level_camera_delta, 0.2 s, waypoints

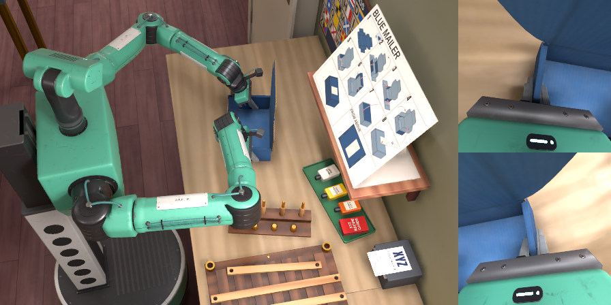R 78 1491 1009, 47 88 -2, -5 1 -100, 9. L 83 1491 1249, 48 88 -1, -4 1 -100, 9. Base. Camera 2373, -1 82 57, 100 1 0

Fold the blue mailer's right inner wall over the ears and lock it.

R493502486500504498499 L501504484499504499491 B500500500
